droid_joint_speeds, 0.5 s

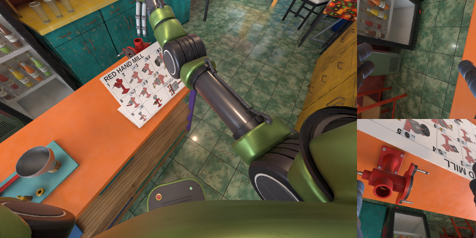R joints -17 82 43 -17 -96 -148, 779 -28 351, -9 9 -99, -93 35 11, 126, tips 0 -75 146, 12 74 147, -12 74 147. L joints 63 67 36 21 -109 -27, 530 839 152, 73 13 -67, -50 -56 -66, 104, tips 0 61 145, 12 -60 147, -12 -60 147. Torso joints 544. Base. Camera 100 -12 673, 49 -12 -87, -23 -97 0

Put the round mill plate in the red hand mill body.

[0.00, 0.00, -0.01, 0.00, 0.00, 0.00, 0.00, 0.000, 0.000, 0.000, 0.000, 0.000, 0.000, 0.000, 0.000, 0.000, 0.30, -0.05, 0.09, -0.51, 0.00, -0.75, 0.17, 0.000, 0.000, 0.000, 0.000, 0.000, 0.000, 0.000, 0.000, 0.000, 0.000, 0.000, 0.000, 0.000]
